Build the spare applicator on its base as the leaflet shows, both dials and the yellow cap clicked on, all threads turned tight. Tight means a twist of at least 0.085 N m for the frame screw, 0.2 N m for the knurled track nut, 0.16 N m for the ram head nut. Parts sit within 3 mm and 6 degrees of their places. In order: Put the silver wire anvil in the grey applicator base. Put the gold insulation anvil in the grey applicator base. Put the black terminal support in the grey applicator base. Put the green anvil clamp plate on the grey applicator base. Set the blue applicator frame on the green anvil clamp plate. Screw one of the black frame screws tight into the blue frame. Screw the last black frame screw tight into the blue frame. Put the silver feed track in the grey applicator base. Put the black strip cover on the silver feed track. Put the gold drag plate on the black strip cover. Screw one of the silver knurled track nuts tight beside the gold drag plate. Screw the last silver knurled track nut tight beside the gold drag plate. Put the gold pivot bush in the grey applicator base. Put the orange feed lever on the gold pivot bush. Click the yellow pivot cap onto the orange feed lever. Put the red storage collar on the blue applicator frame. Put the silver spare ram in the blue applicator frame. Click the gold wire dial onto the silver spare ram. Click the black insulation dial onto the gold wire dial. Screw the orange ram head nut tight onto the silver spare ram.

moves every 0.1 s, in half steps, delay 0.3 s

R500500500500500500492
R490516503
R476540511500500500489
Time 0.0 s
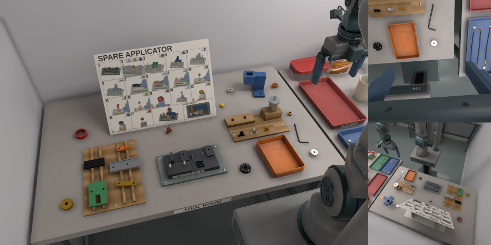C546 R601643423500600500597500525110e587555341

R461564520
R449580524500500500489
R446588526
R446590526500500500489
R446590526
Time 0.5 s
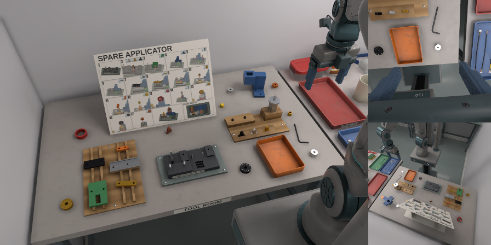C546 R593655426500600500597500525080e587556348

R445590524500500500488
R445590524
R444590527503502501489
R444588527
R446588526500500500487
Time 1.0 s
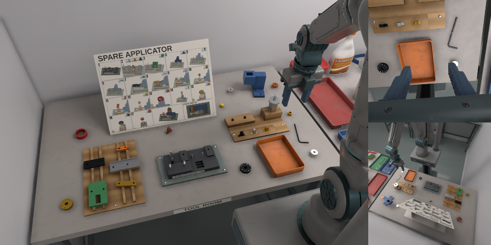C546 R579679433500600499597500525057e583561368

R446588526500500500500
R444588527500500500495
R448576525
R453560522503500501500
R469536515
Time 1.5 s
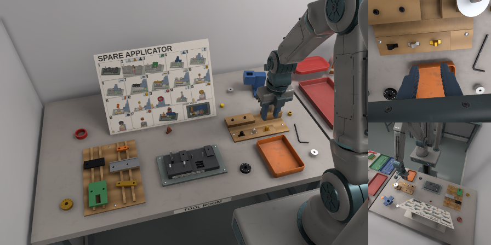C546 R565702440500600500597500524028e575572388

R487514505
hold
hold
R500502500
R500516500498500501500
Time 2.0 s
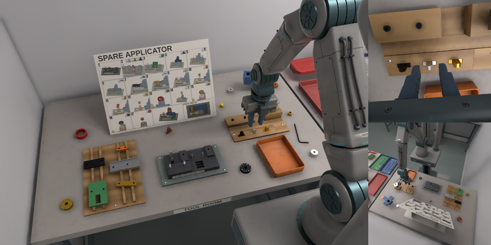C546 R558711443500600501597500524028e570578395

R499530498
R499536498
R499534498
R500524500
R500516500
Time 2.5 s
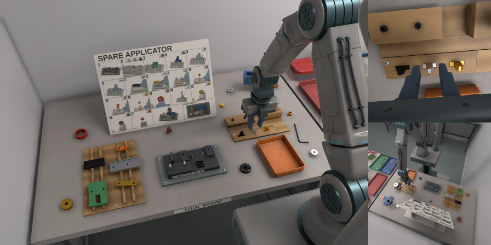C546 R558716443500600500597500524028e570581399

R500506500
R500502500
hold
R500500500500500500472
hold
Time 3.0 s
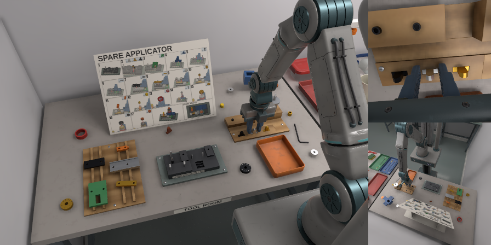C546 R557719443500600500597500524028e569584401

hold
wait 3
R502480499
R500458500
R494444494
R483444487
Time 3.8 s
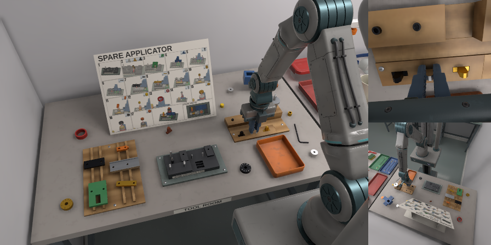C546 R557719442500600500597500524011e569583400

R462450469
R440458451
R424476439
R421490437
R420500435
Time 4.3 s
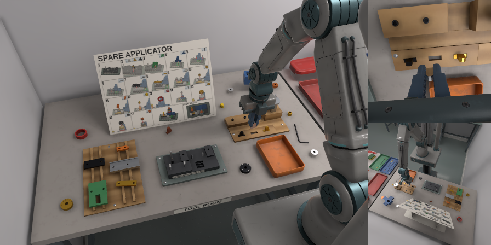C546 R552706438499600500597500524011e567574389

R420500435
R419500434
R418500436
R418502436
R420504435
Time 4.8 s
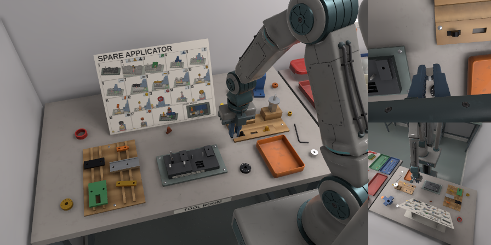C546 R531704421500600500597500524011e556571379

R424512439
R433522446
R453528462
R475526480
R492522493
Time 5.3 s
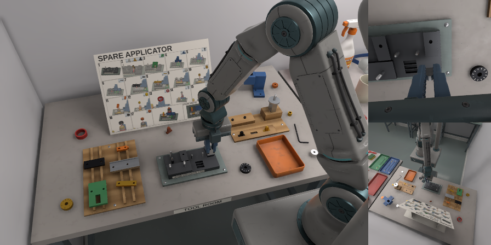C546 R511706405500600500597500524011e544573372

R499518498
R500510500
hold
hold
R500502500
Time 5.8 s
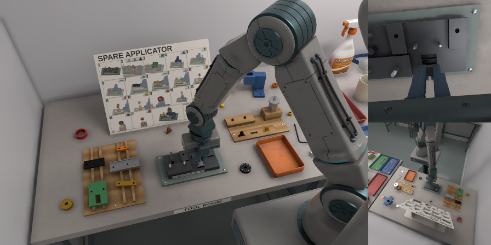C546 R506712401500600500597500524011e539576373

R500506500
R500508500
R500510500
R500512500
R500512500
R500508500
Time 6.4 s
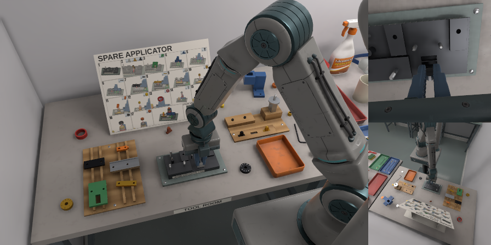C546 R506713401500600500597500524011e538577374

hold
hold
R500502500500500500510
R500502500500500500508
hold
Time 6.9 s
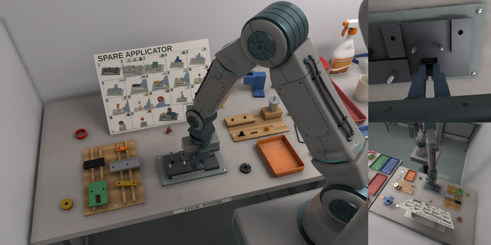C546 R506715401500600500597500524011e538578374

hold
R502488499
R502470499
R515458510
R538460527
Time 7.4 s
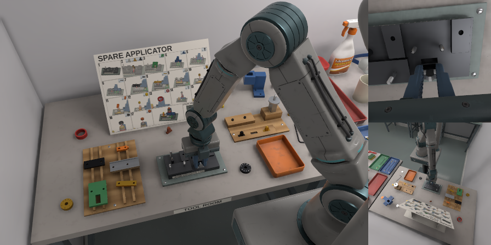C546 R506715401500600500597500524019e538578374

R561474543500500500503
R576488553
R584496558
R586500559
R586502559
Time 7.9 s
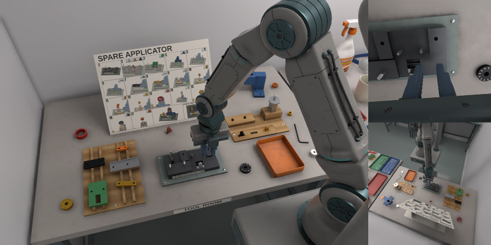C546 R517707408499600500597501524022e548572375

R585502560
R585502560502500499503
R584500558
R584500558500500500505
R585502560
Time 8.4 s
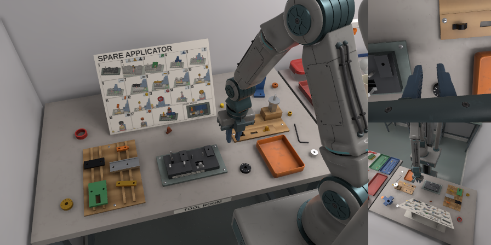C546 R539707424500600500597500524022e561573384

R585504560500500500506
R584506558
R575510552
R560516542
R537516525
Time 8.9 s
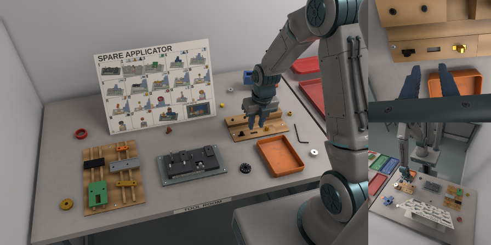C546 R561708440499600500597501524028e573575392

R516508512
hold
hold
hold
hold
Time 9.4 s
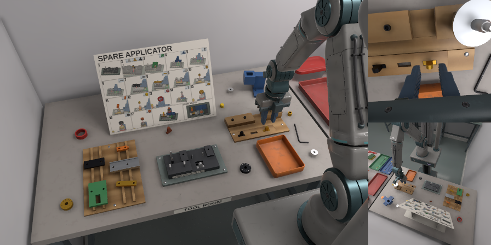C546 R570710446499600500597501524028e578578397

R499516498
R499532498500502500500
R499540498
R500536500
R502526499
R502516499
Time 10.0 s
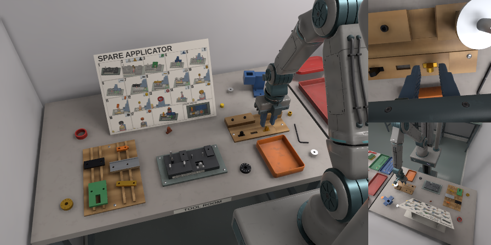C546 R569716445500600500597500523028e577581400

R500506500
hold
R500500500500500500472
hold
hold
